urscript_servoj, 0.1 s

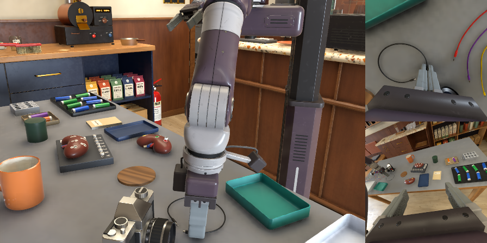R joints 16 -13 72 116 -84 -60 -167, 306 -58 320, 36 79 -50, 87 -47 -12, 94. L joints 91 86 29 21 6 44 -85, 64 694 14, 7 0 -100, -18 98 -1, 5. Torso joints 869. Camera -37 1160 375, 25 -91 -33, -96 -26 0
servoj([0.2755, -0.2315, 1.2647, 2.0324, -1.4667, -1.0411, -2.9116]) # right
rq_move(0) # right
servoj([1.5937, 1.4951, 0.5029, 0.3677, 0.1010, 0.7758, -1.4851]) # left
rq_move(242) # left
set_torso([0.869])

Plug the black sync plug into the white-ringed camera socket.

servoj([0.2770, -0.2308, 1.2647, 2.0318, -1.4681, -1.0415, -2.9117]) # right
servoj([1.5916, 1.3860, 0.5857, 0.4217, 0.1167, 0.7410, -1.4096]) # left
rq_move(254) # left
